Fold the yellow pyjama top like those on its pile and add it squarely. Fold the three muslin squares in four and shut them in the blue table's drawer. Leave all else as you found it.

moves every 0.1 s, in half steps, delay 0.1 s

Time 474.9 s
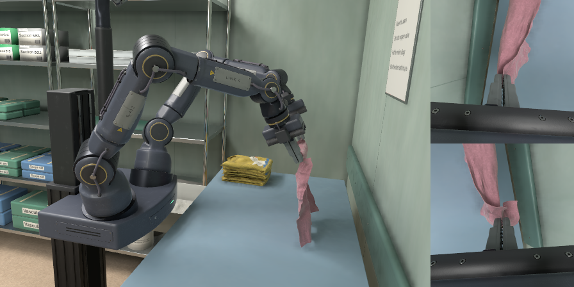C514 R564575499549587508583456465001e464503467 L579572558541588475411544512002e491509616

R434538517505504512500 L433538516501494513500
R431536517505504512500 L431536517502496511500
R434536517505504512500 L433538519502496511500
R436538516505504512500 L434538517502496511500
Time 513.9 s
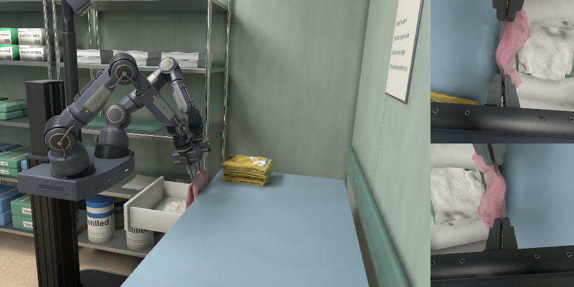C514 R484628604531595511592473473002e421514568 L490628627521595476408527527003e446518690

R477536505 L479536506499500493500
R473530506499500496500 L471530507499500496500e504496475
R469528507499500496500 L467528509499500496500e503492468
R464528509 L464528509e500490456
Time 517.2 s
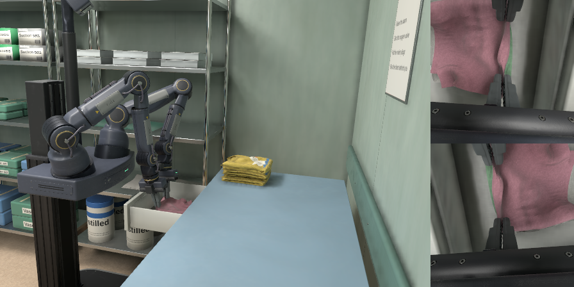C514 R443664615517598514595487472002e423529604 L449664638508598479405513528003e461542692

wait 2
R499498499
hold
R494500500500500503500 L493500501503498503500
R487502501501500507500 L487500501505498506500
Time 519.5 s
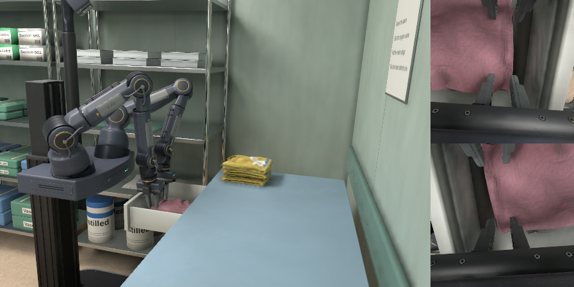C514 R438665616509598516596496472024e427530598 L444665639499598482404504528025e462542688

R496472498 L497472500e485462484
R497458497500500500503 L497458500e474442481
R499448496499500499500 L499446501500500497503e463428477
R502442493497498494500 L506442500499498493500e457428486
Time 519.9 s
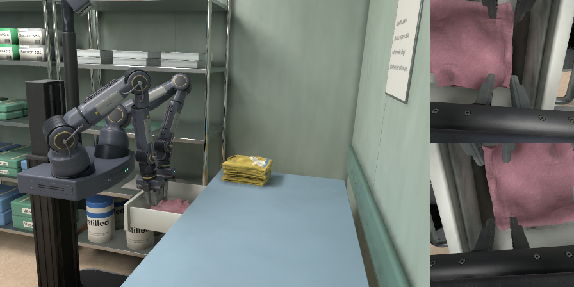C514 R438660616509598516596496472024e425525595 L444660640499598482404504528025e459534685

R506442489498498491500 L511444498498498491500e456438500
R513444482496498490500 L517448495496498490500e456446503
R521446478496500487500 L523450492495496488500
R521448475496500487500 L526454493496496487500
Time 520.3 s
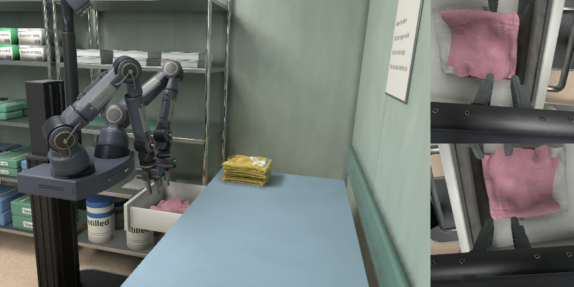C514 R440648614515598514596490473027e417515590 L447648639506598481404511526028e449520684

R521448475495500488500 L526456493498498486500
R521450470496500490500 L524460491499498487500
R521454470496500490500 L523464490499498487500
R521456464496500490500 L525466488499498487500
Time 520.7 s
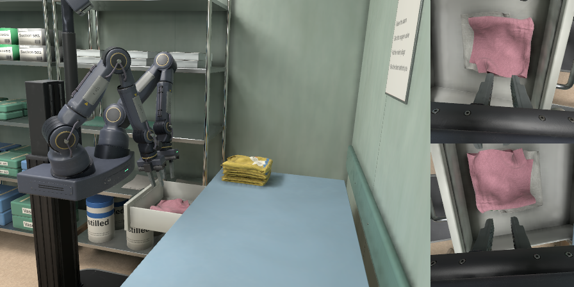C514 R445636608523597511594481474027e409506585 L452638638516597479405521524028e440511684

R521458464498500491500 L524470491499498487500
R517466468499502493500 L520476492500500489500
R512476475499502493500 L513484493500500492500
L507492496
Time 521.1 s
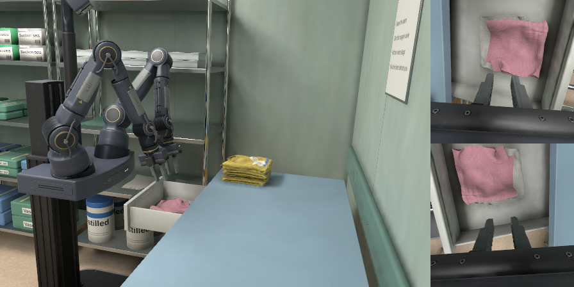C514 R450628601529595510593474474027e403502578 L458632636524595479407529523028e436508684

R500496497
hold
L497498500
hold
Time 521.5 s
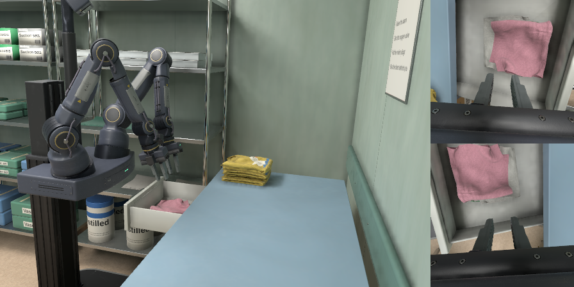C514 R451626599531595509592472473027e402501577 L459631636526594479408531523028e435507684

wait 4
R500500500
hold
hold
hold
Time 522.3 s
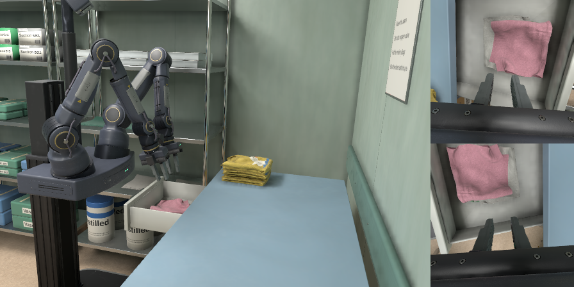C514 R451627599531595509592472473027e402501577 L459631636526594479408531523028e435507684

B496499500
R497498500 B486497500
B471494501
B458491501
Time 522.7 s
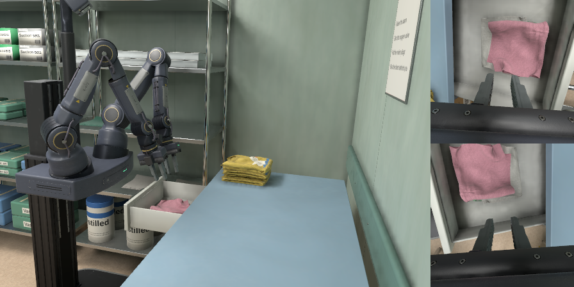C514 R447627600531595509592473473027e399501577 L456632636526594479407530523028e432507685

B448489501
B446489501
B447489501
B453491501
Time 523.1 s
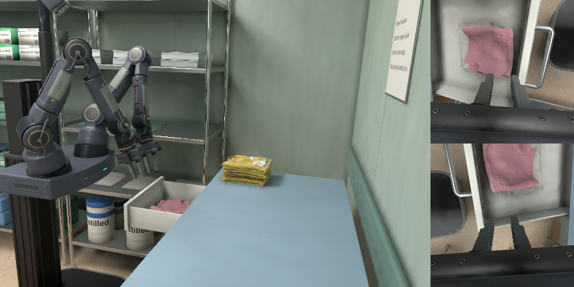C514 R424626601531595509592472474027e378501579 L432631638526594479408531522028e411507686

B463493500
B478495500
hold
hold
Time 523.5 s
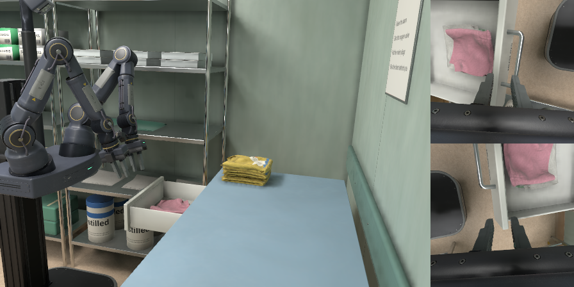C514 R410626602531594509592472474027e362501580 L417631638527594479408531522028e394507687

hold
hold
hold
hold
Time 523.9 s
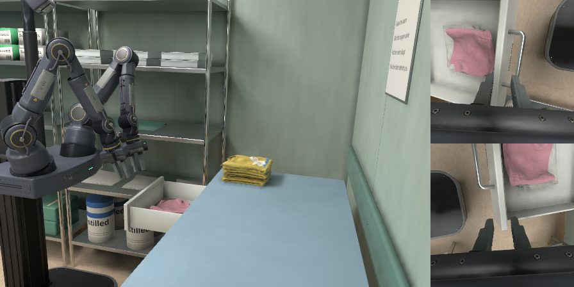C514 R411627602531595509592472474027e362501579 L419631638526594479407531522028e394507687

hold
hold
R495496491500502500503 L490510501502500496500
R489492483500504500508 L482522501503498492500
R485486473500508500500 L476534498503498486500
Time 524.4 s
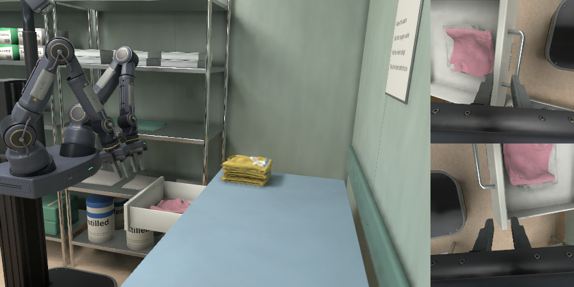C514 R410626601531595509592472473027e361501579 L418632639527594480408531522028e395508687

R483482464500510500513 L475540496505498482500
R479482460500510500500 L478542493505498479500
R479482457499510499504 L483540494504496480500
R480480455497510500500 L488538492502498482500
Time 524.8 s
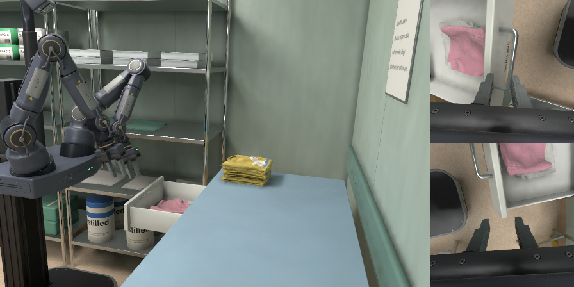C514 R406623593532595507590472466044e355497573 L413642638540590484413543522028e416529686

R480478455497510500505 L493536493502498485500
R478478452497510500500 L495536494502498487500
R476480451497510500504 L496534496500498489500
R479480451497512500500 L500532497500500492500
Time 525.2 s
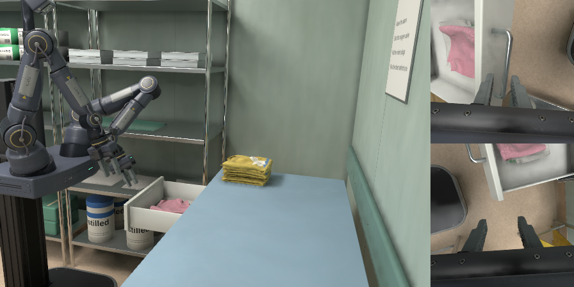C514 R403619584532595503588471461049e349495568 L411649636549586485417551521028e424543680

R479480451497512500505 L506534497502500496500
R479482451499510501500 L513536496
R481484453499510501500 L520534495501500499500
R483488461499508501500 L520528495
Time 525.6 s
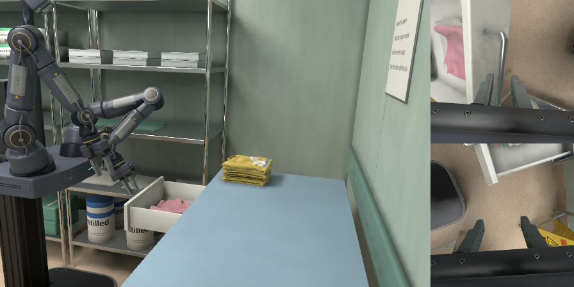C514 R399615574532595499584471454058e340493560 L413657636552584486419554521028e428554677

R485492473499506501500 L516518496
R492496486 L509510498
R497498497500502500503
hold
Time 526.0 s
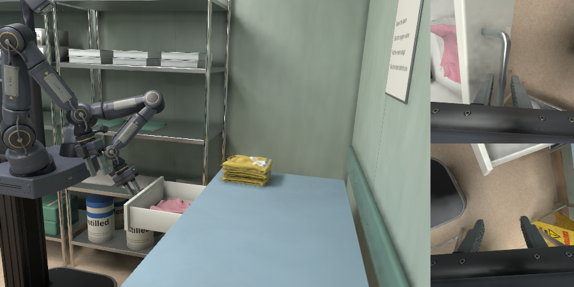C514 R397613567531595497582472451058e336493556 L417661635553584486419554522028e429557677

hold
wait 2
L499498501
hold
hold
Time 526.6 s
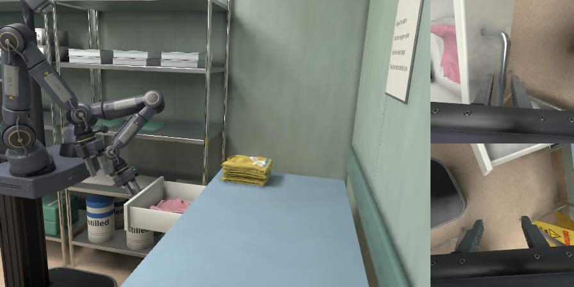C514 R397613567531595497582472450061e336493556 L417661635553584486419554522028e429557677

hold
hold
L497498500500500500473
hold
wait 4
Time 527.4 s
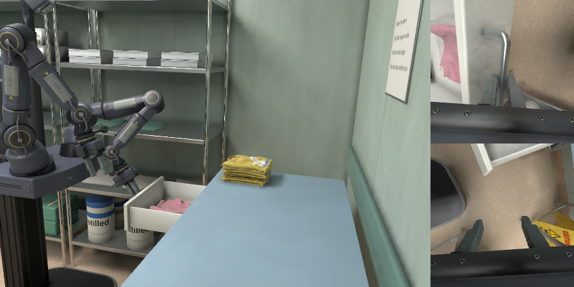C514 R397613567531595497582472450061e336493556 L417661635553584486419554522012e429557677

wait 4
L501500499
L509500498
L520500495
L533500491
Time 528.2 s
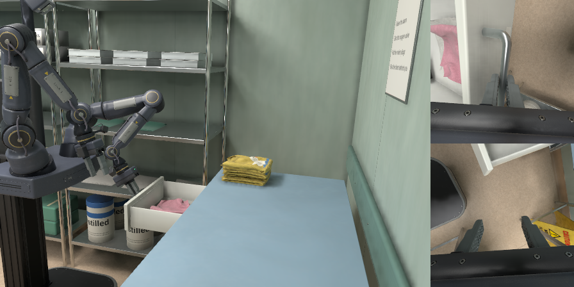C514 R396613567531595497582472450061e336493556 L418661634552584486419554521012e429556677

L543502488
L552502485
L559502484
L560502483
